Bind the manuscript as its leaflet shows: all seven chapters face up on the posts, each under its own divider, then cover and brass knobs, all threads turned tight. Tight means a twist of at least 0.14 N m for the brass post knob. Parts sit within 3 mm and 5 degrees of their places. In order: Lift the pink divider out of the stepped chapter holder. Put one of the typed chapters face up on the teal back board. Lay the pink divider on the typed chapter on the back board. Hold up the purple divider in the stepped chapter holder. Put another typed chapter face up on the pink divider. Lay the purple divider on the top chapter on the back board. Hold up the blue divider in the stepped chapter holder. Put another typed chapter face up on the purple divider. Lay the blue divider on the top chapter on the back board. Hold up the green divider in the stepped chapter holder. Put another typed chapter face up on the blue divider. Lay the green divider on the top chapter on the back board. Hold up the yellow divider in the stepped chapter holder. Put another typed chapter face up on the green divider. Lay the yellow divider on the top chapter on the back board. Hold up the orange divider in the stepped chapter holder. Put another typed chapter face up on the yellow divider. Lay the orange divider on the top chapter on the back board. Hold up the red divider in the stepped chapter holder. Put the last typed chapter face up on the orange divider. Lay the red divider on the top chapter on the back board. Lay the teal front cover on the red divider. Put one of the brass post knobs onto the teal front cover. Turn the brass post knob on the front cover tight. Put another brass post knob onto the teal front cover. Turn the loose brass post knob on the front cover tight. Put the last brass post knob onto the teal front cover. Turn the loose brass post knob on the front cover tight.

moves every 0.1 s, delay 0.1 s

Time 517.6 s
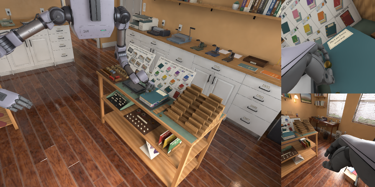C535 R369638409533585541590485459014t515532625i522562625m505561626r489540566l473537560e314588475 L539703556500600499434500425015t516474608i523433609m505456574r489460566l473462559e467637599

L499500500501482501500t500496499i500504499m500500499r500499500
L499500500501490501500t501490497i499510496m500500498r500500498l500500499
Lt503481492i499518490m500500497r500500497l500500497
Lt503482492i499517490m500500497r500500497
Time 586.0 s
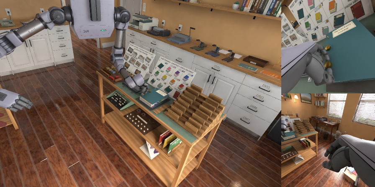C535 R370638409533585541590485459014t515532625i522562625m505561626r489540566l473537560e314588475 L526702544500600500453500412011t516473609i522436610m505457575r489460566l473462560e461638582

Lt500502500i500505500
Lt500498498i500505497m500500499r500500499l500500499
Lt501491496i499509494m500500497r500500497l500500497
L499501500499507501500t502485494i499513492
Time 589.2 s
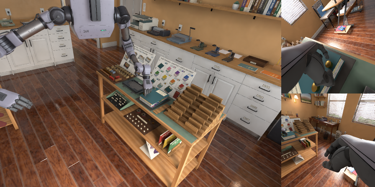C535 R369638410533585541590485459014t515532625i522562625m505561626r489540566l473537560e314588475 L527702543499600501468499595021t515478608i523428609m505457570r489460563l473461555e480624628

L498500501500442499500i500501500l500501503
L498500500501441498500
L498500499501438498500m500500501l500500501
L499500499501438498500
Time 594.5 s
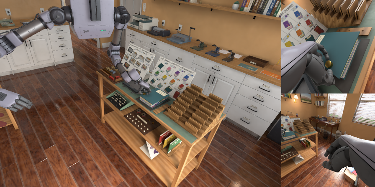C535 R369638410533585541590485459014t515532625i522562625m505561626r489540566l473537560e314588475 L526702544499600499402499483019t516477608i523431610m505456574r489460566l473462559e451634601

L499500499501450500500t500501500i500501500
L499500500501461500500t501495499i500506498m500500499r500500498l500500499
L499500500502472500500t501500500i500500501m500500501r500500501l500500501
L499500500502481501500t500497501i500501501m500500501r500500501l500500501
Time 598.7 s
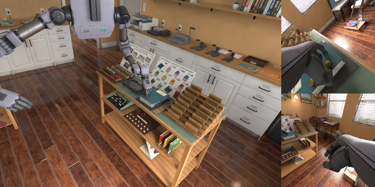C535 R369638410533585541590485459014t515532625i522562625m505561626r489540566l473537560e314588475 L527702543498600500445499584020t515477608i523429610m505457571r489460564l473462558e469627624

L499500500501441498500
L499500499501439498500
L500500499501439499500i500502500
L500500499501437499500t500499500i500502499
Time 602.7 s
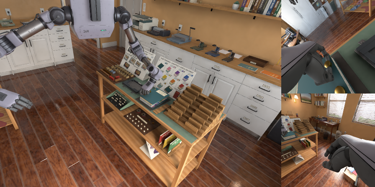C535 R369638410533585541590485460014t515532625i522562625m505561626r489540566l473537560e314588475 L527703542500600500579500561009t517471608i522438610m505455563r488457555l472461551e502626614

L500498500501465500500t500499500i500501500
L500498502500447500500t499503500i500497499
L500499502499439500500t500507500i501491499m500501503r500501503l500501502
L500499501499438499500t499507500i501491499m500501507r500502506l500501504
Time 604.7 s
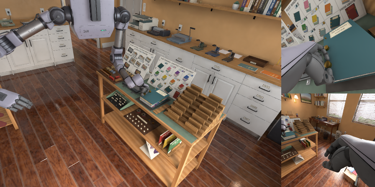C535 R369638409533585541590485459014t515532625i522562625m505561626r489540566l473537560e314588475 L527703543501600500448500414015t516475608i523434609m505456574r489460566l473462560e460638582

Lt500497501i500503501m500500501r500500501l500500501
Lt500498500i500503500m500500501r500499500l500500501
Lt501489496i499511495m500500497r500500497l500500498
Lt502481491i499517489
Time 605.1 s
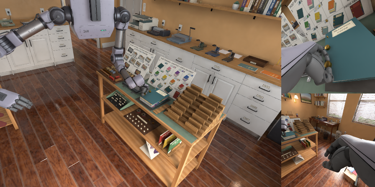C535 R369638409533585541590485459014t515532625i522562625m505561626r489540566l473537560e314588475 L527703543500600500453500412008t516470608i522438609m505456574r489459566l473462560e462638581

L499500500500501500500t503481491i499518489m500500497r500500497
L499500500500514500500t503479490i498520488m500500497r500500497l500500498
L500500501500530500500m500500497r500500497l500500498
L500500501500539500500m500500497r500500497l500500498
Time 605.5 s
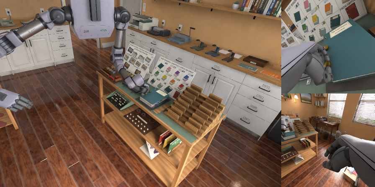C535 R370638409533585541590485460014t515532625i522562625m505561626r489540566l473537560e314588475 L527703543500600500441500419007t515469608i522438609m505456570r489460562l473462556e460638582

L500500501500541500500m500500497r500499497l500500498
L500501501499542500500
L500501501499542500500m500500497r500499497l500499498
L500500501499542500500
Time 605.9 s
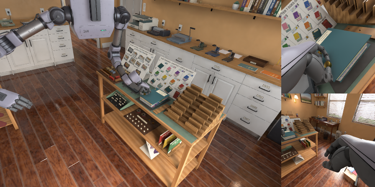C535 R369638409533585541590485460014t515532625i522562625m505561626r489540566l473537560e314588475 L527703543500600500406500465007t514469608i522439609m505456566r488459558l473462554e453636594

L501500501500541500500m500500497r500499498l500499498
L501501501500541500500
L501500500499541500500
L501500500499536500500m500499499r500499500l500499499
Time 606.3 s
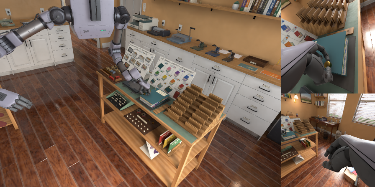C535 R369638409533585541590485460014t515532625i522562625m505561626r489540566l473537560e314588475 L527703543500600501401500516007t514469608i522439609m505456563r488458556l473461552e453633607

L501500500499530500500
L501500500499526500500
L501500500500524500500
L501500500500524501500
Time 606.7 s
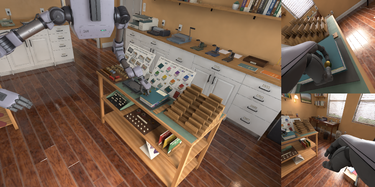C535 R369638410533585541590485460014t515532625i522562625m505561626r489540566l473537560e314588475 L527703543501600500420500561007t514469608i522439609m505455562r488457556l472460551e458630617

L501500500500525501500
L501500500500525500500
L501500500500525500500
L501500499500524501500
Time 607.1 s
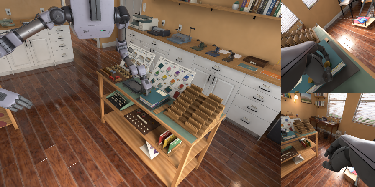C535 R369638409533585541590485460014t515532625i522562625m505561626r489540566l473537560e314588475 L527703543501600500446500584007t514469608i522439609m505455562r488457556l472460551e466628623

L501500499500524501500
L501500499500525501500
L501500499500525500500
L501500499500525500500
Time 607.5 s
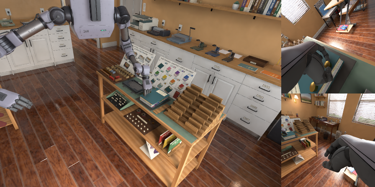C535 R369638410533585541590485460014t515532625i522562625m505561626r489540566l473537560e314588475 L527703543500600500478500598007t515469608i522439609m505455562r488457556l472460551e477625627

L501500499500525501500
L501500499500525501500
L501500499500525501500
L501500499500524501500
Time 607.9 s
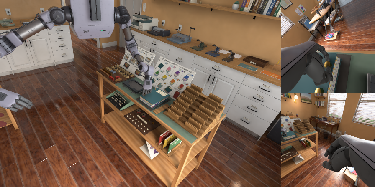C535 R369638410533585541590485460014t515532625i522562625m505561626r489540566l473537560e314588475 L527703543501600500513500599007t515469608i522439609m505455562r488457556l472460551e489623628

L501500498500525500500
L501500498500525500500
L501500498500524500500t505479489i499520487l500499500
L500500499500524501500
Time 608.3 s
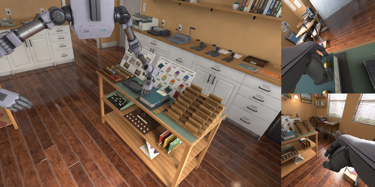C535 R369638410533585541590485460014t515532625i522562625m505561626r489540566l473537560e314588475 L527703543501600500546500589007t515469608i522439609m505455562r488457556l472460551e497623624

L500500499500525501500
L500500498501524500500
L500500499501522500500t503482492i499517490
L500500499500515501500t500493497i499507496
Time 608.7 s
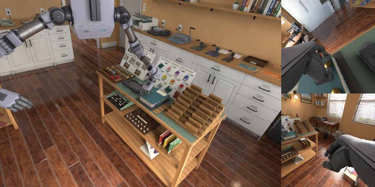C535 R369638410533585541590485460014t515532625i522562625m505561626r489540566l473537560e314588475 L527703542501600500573500569008t517470608i522439610m505455562r488457556l472459551e501625617

L500500499500507501500t499500500i500500501
Lt499501500i500499500
L500499499500497500500t499500500i500500499
L500499500500477500500i500500499
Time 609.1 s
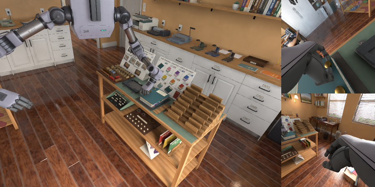C535 R369638410533585541590485459014t515532625i522562625m505561626r489540566l473537560e314588475 L527703542500600500579500562010t517471609i522438610m505455562r488457556l472459551e502626614

L500500501501454500500t499501500i500498500
L500500502501442500500t500505500i501494500m500500501r500501501l500501501
L500500501499438499500t500508499i501491500m500501505r500502505l500501504
L499499500499439499500t500505500i501494500m500501506r500501505l501502505
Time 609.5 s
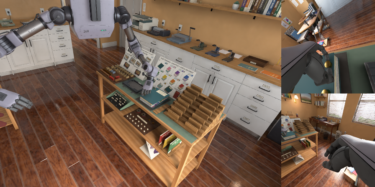C535 R370638410533585541590485459014t515532625i522562625m505561626r489540566l473537560e314588475 L528703543499600502526499596015t516474609i523433610m505455563r488458557l472460552e496623624

L498499500499441499500i500498500m500500506r500501505l501502506
L500500500499444498500t499499500m500500506r500501505
L500500500500445498500m500500505r500501504
L498500501500442499500r500501503l500500501
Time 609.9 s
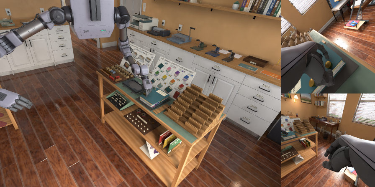C535 R369638409533585541590485459014t515532625i522562625m505561626r489540566l473537560e314588475 L528702543499600500446499584020t516478608i523430610m505456571r489459564l473462558e472627626

L498500500500441499500m500500502l500500501
L499500499501441498500
L500500499501440498500
L500500499501437499500t500498500i500503500
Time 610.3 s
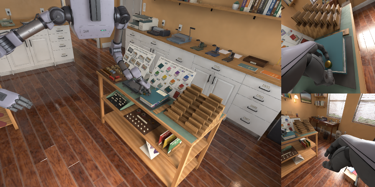C535 R369638410533585541590485459014t515532625i522562625m505561626r489540566l473537560e314588475 L527702543499600500404499527019t515477608i523430610m505456574r489460566l473462559e454632611

L499501500501438500500t501497499i500504498m500500499
L499501499501442500500t501500500i500501500m500501500
L499501499502449500500t500499500i500502500m500501500
L500500500502459500500t500494498i499507498m500500498r500499498l500500498
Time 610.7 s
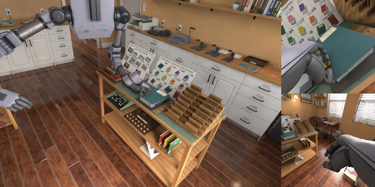C535 R369638409533585541590485459014t515532625i522562625m505561626r489540566l473537560e314588475 L527703543500600498423499436016t516475608i523432609m505457574r489460566l473462559e454637591

L500499500502471500500t500499500i500500501m500499500r500500501l500500501
L500500500501481500500t500496499i500504499m500499500r500500499l500500499
L500500500501491501500t501490497i499510496m500500498r500500498l500500498
L500500501t502482493i499517491m500500497r500500497
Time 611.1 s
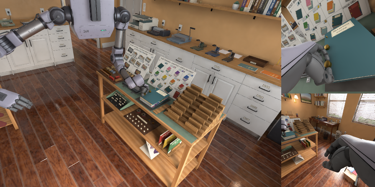C535 R369638409533585541590485459014t515532625i522562625m505561626r489540566l473537560e314588475 L527703543500600499452500412010t516471607i522437609m505456573r489460565l473462559e461638581

Lt502482492i499517490m500500497r500500497l500500498
L499500500500500500500t502480492i498518490m500500497r500500497l500500498
Lm500500497r500500497l500500498
Lt503481491i499519489m500500497r500500497l500500498
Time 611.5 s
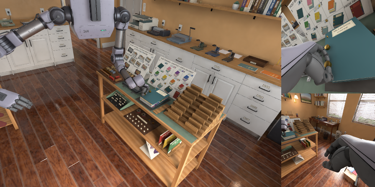C535 R369638409533585541590485459014t515532625i522562625m505561626r489540566l473537560e314588475 L527703543500600500453500412006t516468607i522438609m505456569r489460561l473462555e462638581

L499501501500504500500m500500497r500499497l500499498
L499501501500513500500
L500501501500521500500m500500497r500499498l500499498
L500501501500524500500
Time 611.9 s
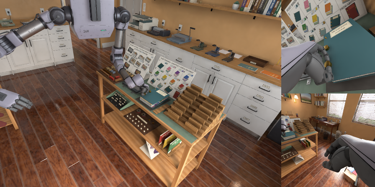C535 R370638409533585541590485460014t515532625i522562625m505561626r489540566l473537560e314588475 L527703543500600500443500418006t517468607i522438609m505456566r488459558l473462553e460638582

L500501501500525500500
L500501500499525500500m500499498r500499499l500499499
L500501500499524500500
L500501501499524500500
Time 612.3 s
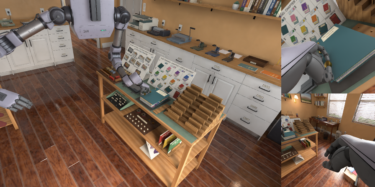C535 R369638409533585541590485460014t515532625i522562625m505561626r489540566l473537560e314588475 L527703543500600501420500439006t517468607i522438609m505456563r488458556l472461552e455637589

L500501500500522500500
L500501500500515500500
L500501500499511500500
L500501500499509500500
